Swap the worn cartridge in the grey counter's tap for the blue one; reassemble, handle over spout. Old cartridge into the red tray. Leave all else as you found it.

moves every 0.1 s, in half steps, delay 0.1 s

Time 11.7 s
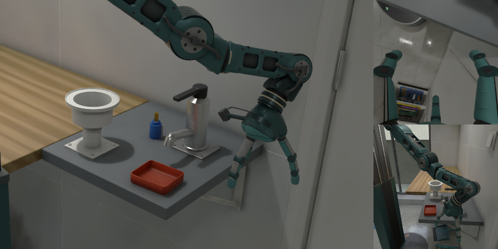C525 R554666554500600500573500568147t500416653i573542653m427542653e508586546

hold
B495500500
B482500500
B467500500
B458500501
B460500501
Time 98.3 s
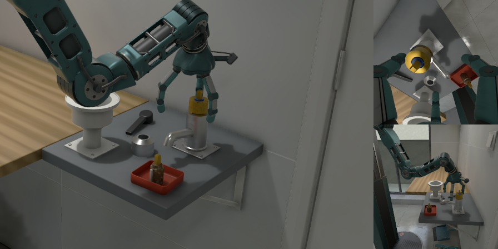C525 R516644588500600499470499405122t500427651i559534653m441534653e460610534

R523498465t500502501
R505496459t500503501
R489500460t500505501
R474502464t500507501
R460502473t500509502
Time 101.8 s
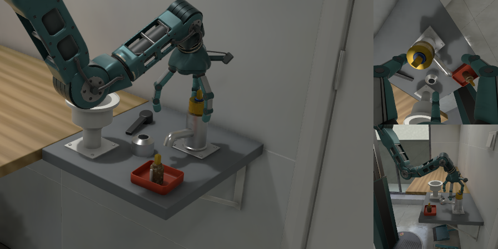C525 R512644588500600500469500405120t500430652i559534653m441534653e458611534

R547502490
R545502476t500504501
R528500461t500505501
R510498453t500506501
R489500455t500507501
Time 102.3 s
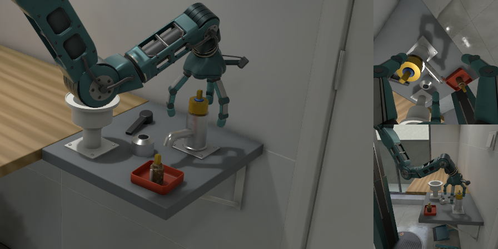C525 R521644583500600500469500405122t500427652i559534653m441534653e463610533

R470500460t500509501
R453500476t500510501
R445502494
R447504516t500501500
R459502532t500497500
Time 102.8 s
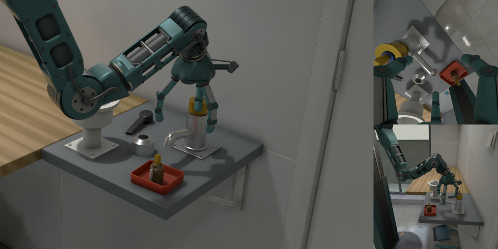C525 R512644575500600500468500405114t500439653i559534653m441534653e456614527

R479500542t500495500
R499502546t500493500
R519500546t500491499
R536500542t500489499
R564500534t500489499
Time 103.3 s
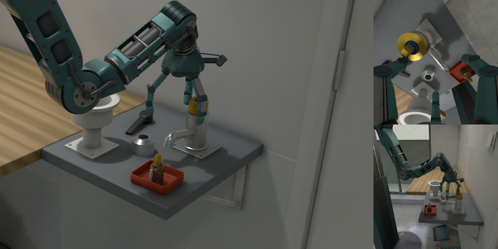C525 R509645586500600499470499404116t500437653i559534653m441534653e456613531

R581500525t500494499
R554500525t500499499
R512500531t500503500
R491498536
R490498535
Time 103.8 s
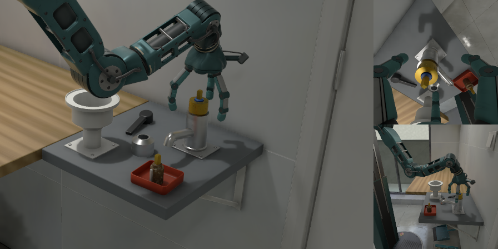C525 R521645594499600499469499405120t500430652i559534653m441534653e465607538

R495500521
Rt500501500
hold
hold
hold
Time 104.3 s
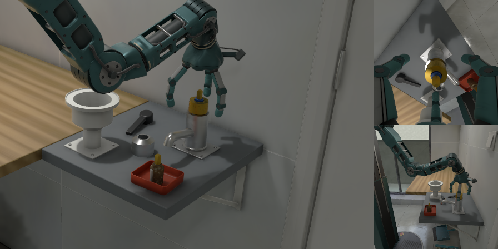C525 R520645598500600499469499405119t500432652i559534653m441534653e465606541

hold
R481500481
R467500461
R461500449
R465498452
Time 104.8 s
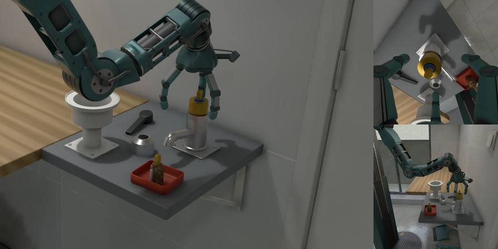C525 R515645593500600500469500405119t500432652i559534653m441534653e462609538

R493500475
R525502496
R541502495
R543502482t500504501
R532500469
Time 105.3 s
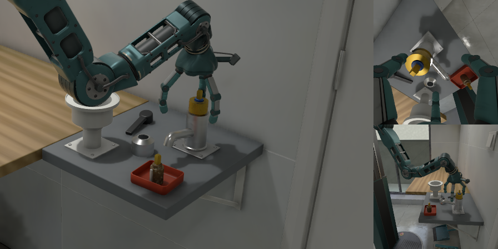C525 R517645588500600500470500405121t500429652i559534653m441534653e461610534

R519498457t500505501
R502498437t500506501
R482500427t500507501
R445502453t500507501
R420500491t500501500
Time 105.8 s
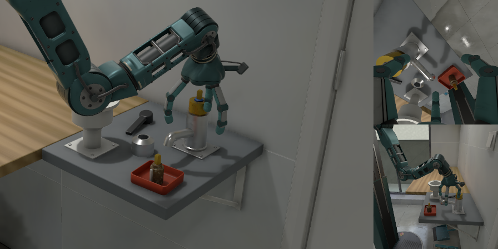C525 R518645573500600500469500405118t500434653i559534653m441534653e460612528

R426500537t500498500
R453500575
R500502589
R544502579
R577500541502500501500
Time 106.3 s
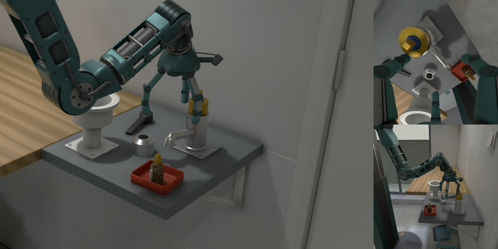C525 R507645588500600499469499405119t500433653i559534653m441534653e454614531

R586498508
R555498506
R515498523
R494500535
R491500536
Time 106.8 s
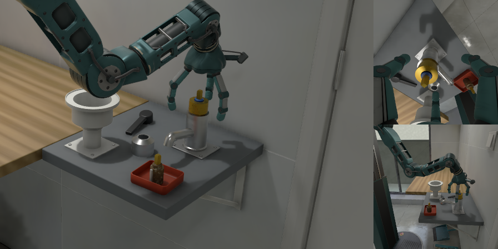C525 R520645594499600500469500405119t500433653i559534653m441534653e465607538

R495500521
hold
hold
hold
hold
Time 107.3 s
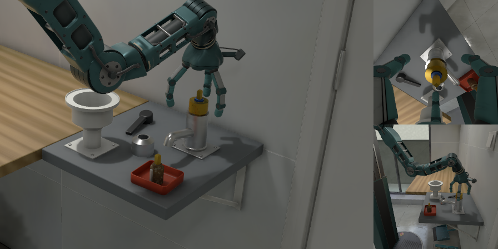C525 R520645598500600500469500405119t500433653i559534653m441534653e465606541

hold
R500500500500466500500t500505500i496498500m504497500
R500500500500430500500t500511500i492495500m509495500
R503500500500408500500t500511500i491495500m510494500
R503500500500400500500i491495500m510494500
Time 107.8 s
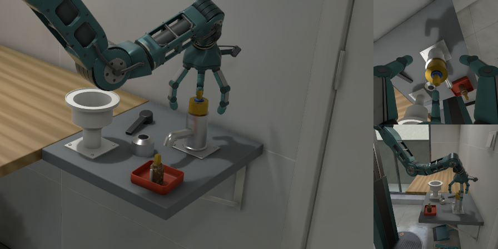C525 R519645598500600500503500400105t500440653i553531653m447531653e468604541

R502500501500396500500t500504500i491495500m510494500
R500500500500398500500t500503500i490494500m510494500
R499500502500406503500t500505500i490494500m510494500
R499500502500420503500t500507500i490494500m510494500
R502502501500452500500t500510500i489494500m511494500
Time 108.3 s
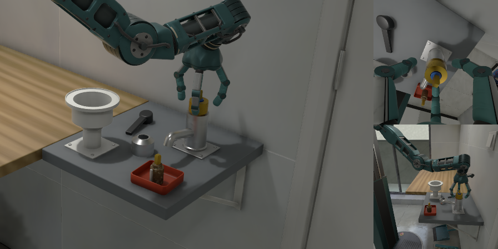C525 R519645598500600500582500442077t500448653i539523653m462522653e480592548

R501508498500482500500t500512500i489494500m511494500
Rt500512500i489493500m511494500
R500502500t500513500i495497500m505497500
Rt500514499i494497499m505497499
R502500501500506500500t500503498i494496497m506497497
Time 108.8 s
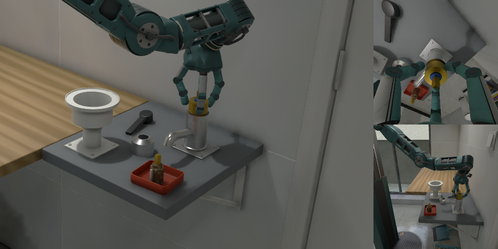C525 R520646598499600500589500455046t500467653i527515653m474515653e483588550

R502500501498534499500t500508496i482490492m518490492
R500500500500566497500t500518491i470483483m530483483
R497500500501586498500t500526487i466480478m536479476
R497498500502596501500t500525488m536479476
R497498500500600500500
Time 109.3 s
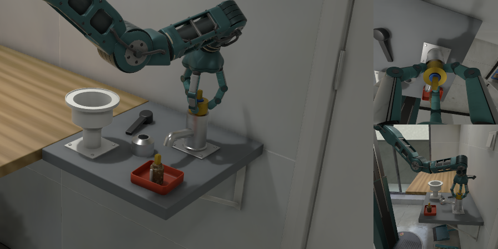C525 R520646598500600499555499417039t500471651i523513652m475514652e478595546

R496498502500602500500
R496498502501602498500
R498498503501600498500
R498498503501592498500
R498498503501580498500
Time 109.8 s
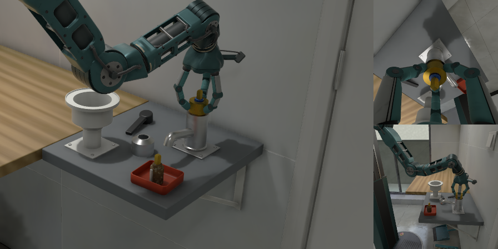C525 R520646597499600500466499406039t500471651i523513652m475514652e466605541

R499496504501548498500m535478477
R499496504501518498500i468481479m535478477
Rm535478477
Ri468481479m535478477
Rt500519492i475485485m527482484
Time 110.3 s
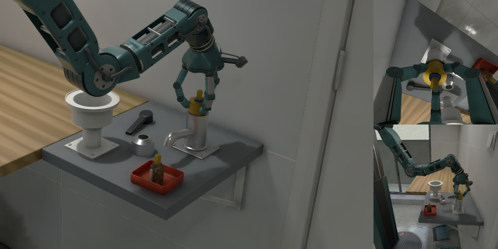C525 R520646597500600500440500420039t500471651i523513652m475514652e462607541

R499496504498502499500t500506498i491494496m510494496
R499494504t500499500i500500501m500500501
Rt500499500i501500500m499500500
R499496504500496500500t500499500i501500500m499501500
R500498503500468500500t500498500i500500499m499501499
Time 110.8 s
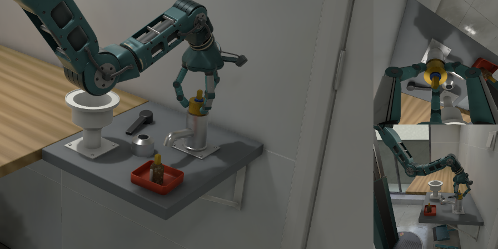C525 R520646598500600500440500420044t500469651i526515653m473515653e462607541

R500500500500438500500t500496500i501501499m497502500
R501500498500418500500t500498500
R500500500500408500500t500501500i500500499m498501500
R502500501500404500500
R502500501502406501500t500501500i501501500m499501500
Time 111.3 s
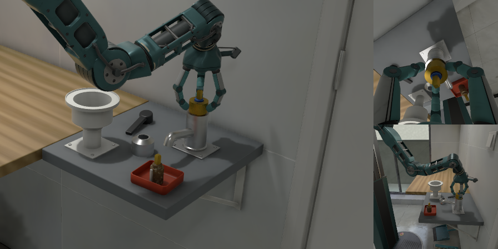C525 R519646598500600499503499400049t500467651i528516652m471517652e468604541

R502500501502412501500t500499500i502501500m498501500
R501500498500424500500t500499500
R500498500500456500500t500498501i502501501
R500498500500486500500t500498501i502501501
Rt500498501
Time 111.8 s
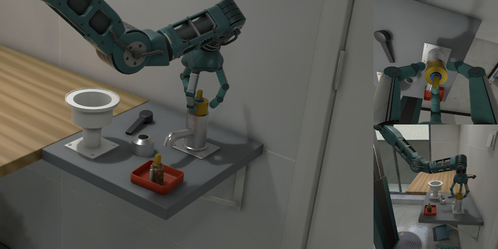C525 R520646598500600500561500421053t500466652i530517652m469518653e477596545

R500500500
Rt500502500i497498500m503499500
R500502500t500505500i495497500m504497500
R500504500
Rt500504500i495497500m504497500
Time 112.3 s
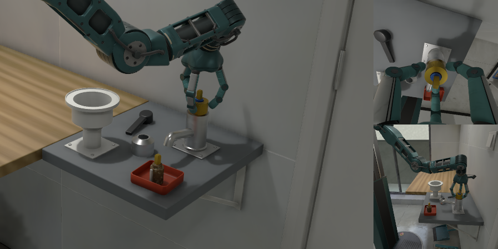C525 R520646598500600500561500421047t500468652i528516653m472516652e477596545

Rt500504500i495497500m504497500
Rt500505500i499500500m501500500
Rt500510496i486492493m514492494
Rt500521490i472484484m527484485
R500500500500504500500t500529485i463479475m537479476
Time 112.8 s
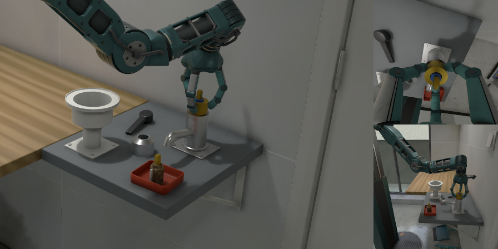C525 R520646598500600500561500421041t500472652i525515652m474515652e477596545

R500498500500532500500t500528486m535480477
R500498500500562500500
R500498500500584500500i465480477
R497498500500594500500
R497498500500600500500
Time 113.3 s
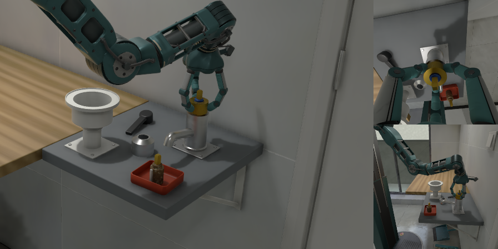C525 R520646598500600499518500402039t500472652i523513651m474515652e472601543

R497500500500600500500
R497500500501592498500
R499500502501580498500
R500498500501552498500
hold
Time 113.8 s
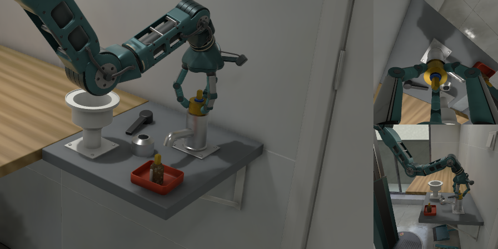C525 R520646598500600500444500417039t500472652i524514652m475514651e463607541

hold
hold
hold
hold
hold
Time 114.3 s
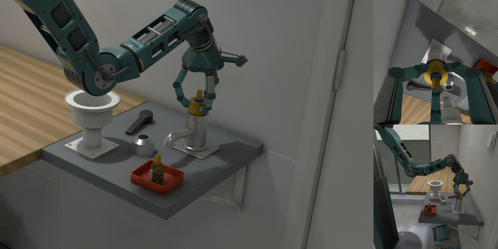C525 R520646598500600500441500419039t500473651i524514652m475514651e462607541

hold
R498496499t500514494i480489491m519489492
Rt500499500i499500500m501500500
R500496500i501500500m499500500
Rt500499500i501500500m499500500
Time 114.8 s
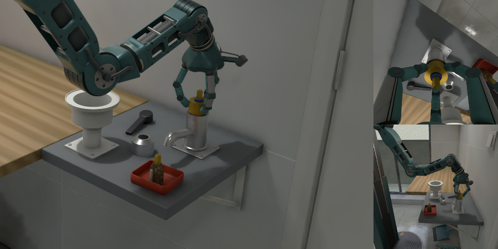C525 R520646598500600500441500419042t500471652i526515653m474515652e462607541

Rt500499500i501500500m499500500
R498498499t500498500i501501500m499501500
R498494499499496502500t500491500i508505499m493504499
R500490500499490502500t500485500i513507499m488507500
R502480501500482500500
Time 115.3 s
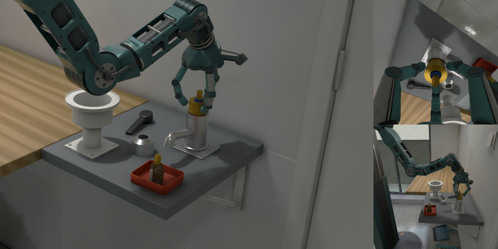C525 R519645598500600500442500419055t500464652i531518652m469518652e463607541

R500472500500474500500i507504500
R501468498500468500500
R500466500500466500500
R500460500500466500500
R498460499500466500500
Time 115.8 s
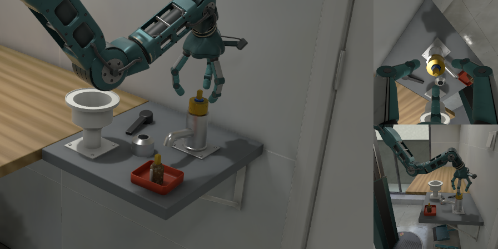C525 R520636598500600500466500406074t500455652i540523652m461523652e466605542

R492468497500466500500
R479480495500468500500
R459494488500468500500
R444506481499466502500
R437516481499466502500
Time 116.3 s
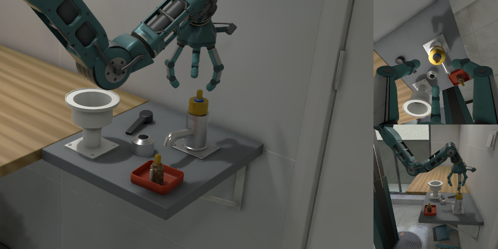C525 R513631596501600500497500400074t500455652i540523652m461523652e468604542

R437524481499466502500
R440530481499468502500
R444536481499468502500
R449542485500466500500
R453548486502466501500
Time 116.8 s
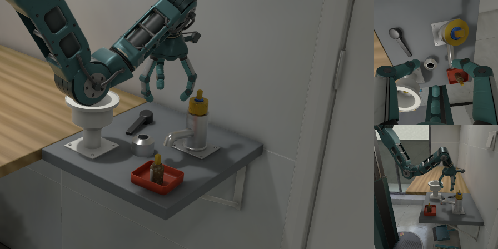C525 R497639591500600500529500404074t500455652i540523652m461523652e459611536

R459554488500468503500
R467558491499468502500
R478560493500468500500
R486558495500470500500
R494544498500478500500
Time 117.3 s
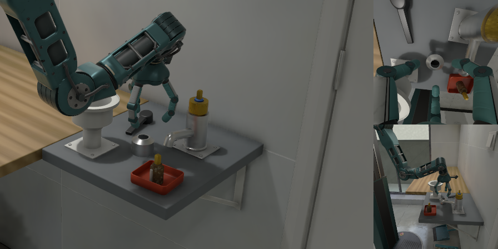C525 R488654588500600500557500418075t500455652i540523652m461523652e451614531

R498528499500486500500
R500514500
hold
R500500500500500500500
hold
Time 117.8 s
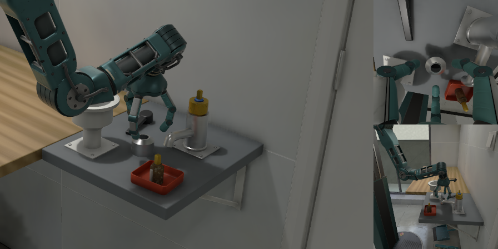C525 R487659588500600500564500423075t500455652i540523652m461523652e451615531

R500502500t500502500i498499500m502499500
R500510500t500504500i496498500m504498500
R498520499
R500534497t500504500i496498500m504498500
R500546497t500504500i496498500m504498500
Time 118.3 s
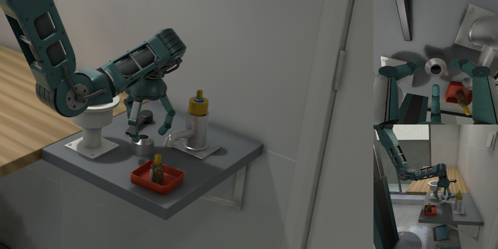C525 R487663588500600500564500423067t500458652i537521652m464521652e451615530

R500540500t500504500i496498500m504498500
R500528500t500504500i496498500m504498500
Rt500504500i496498500m504498500
R500504500t500504500i496498500m504498500
Rt500504500i496498500m504498500
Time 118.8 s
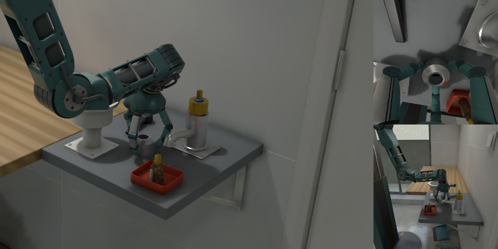C525 R487670588500600500564500423054t500465652i532518652m469518652e450615530

Rt500501500i496498500m501500500
Rt500506498i491495497m509495497
Rt500519493i475486488m525485488
Rt500531486i462478477m538478476
R500498500t500534484i460477474m540477473
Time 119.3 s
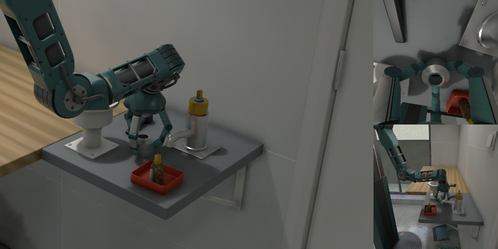C525 R487671588500600500564500423048t500467652i528516651m472516652e450615530

R500488500
R500476500m539477474
R502462501
R503448502
R509432501
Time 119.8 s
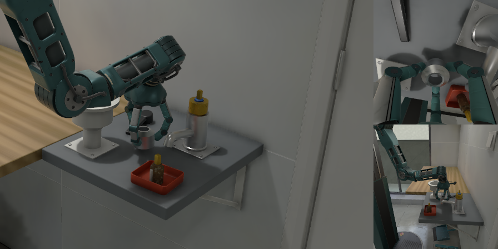C525 R488664588500600500564500423047t500467652i528516651m473516651e450615530

R515418503
R526410509
R536410512499502502500
R542418513499510502500
R547428514500520500500
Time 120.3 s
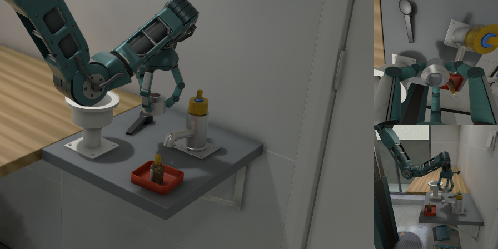C525 R494641590500600500563500422047t500467652i528516651m473516651e458611536

R554436517500520500500
R561444518500516500500
R567454520500506500500
R571466522500496500500
R557480520500488500500
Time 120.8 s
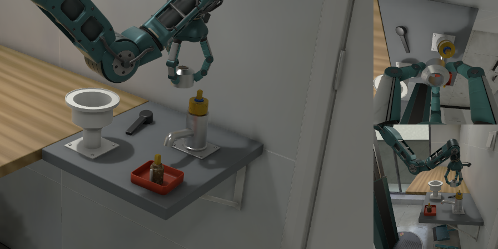C525 R510626595500600500553500415047t500467652i528516651m473516651e472601544

R539496514501484498500
R526506509501486498500
R516512505501490498500
R509516501501492498500
R504516501500494500500t500533483i462477475m538476474
